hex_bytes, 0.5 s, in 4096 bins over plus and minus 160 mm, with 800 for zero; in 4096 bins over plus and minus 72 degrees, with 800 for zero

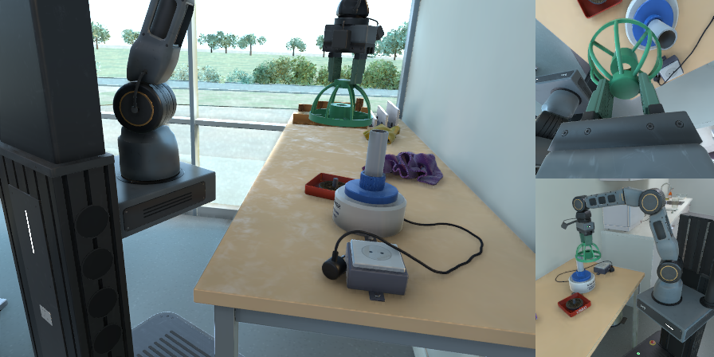R 170 57 835, -1 100 0, 80 1 -60, 41. Base. Camera 382, 1 33 94, 100 -4 0

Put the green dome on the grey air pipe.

8D3BB97FD7FA7FF840ACA800800800
